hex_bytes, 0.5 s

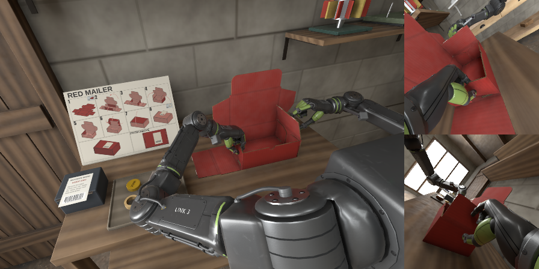R 329 431 651, -74 66 -10, -66 -75 -8, 33, tips 15 15 125, 15 83 124, 7 44 74, -10 41 65, -21 39 60. L 102 498 584, 27 96 3, -88 26 -39, 0, tips 14 -42 122, 17 -54 124, 7 -45 62, -10 -43 56, -22 -42 51. Base. Camera 1379, -4 57 82, 100 8 0

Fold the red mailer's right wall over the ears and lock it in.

8238769398947FC7FAAAD8008008007FD7D580C8008008008008008008008008007FF7FF7FA800800800FFF800800800800800800800800800800800800800800800800800800
